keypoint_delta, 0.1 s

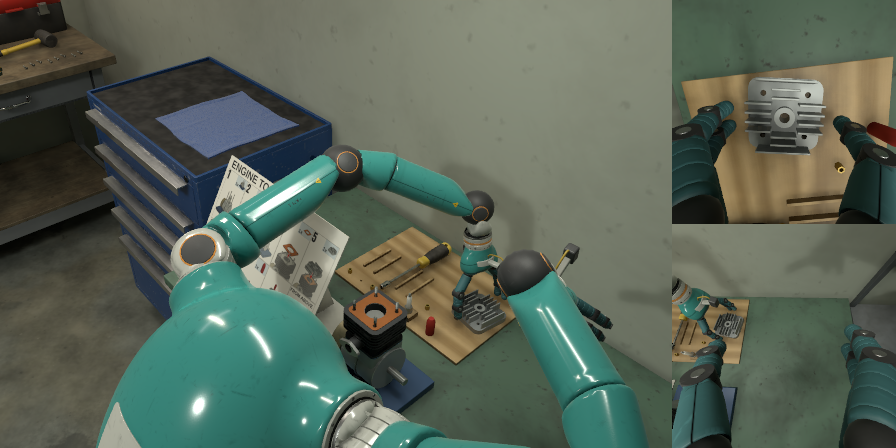R 368 711 728, 49 72 49, 71 0 -70, 126, tips 0 -75 146, 12 74 147, -12 74 147. L 327 969 1005, 14 97 -19, -85 1 -53, 111, tips 0 65 145, 12 -63 147, -12 -63 147. Base. Camera 1017, 0 60 80, 100 0 0

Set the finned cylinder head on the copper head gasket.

R500500500500499499500500500t500500500i500500500m500500500 L500509500496500498504500502t500500500i500500500m500500500 B500500500
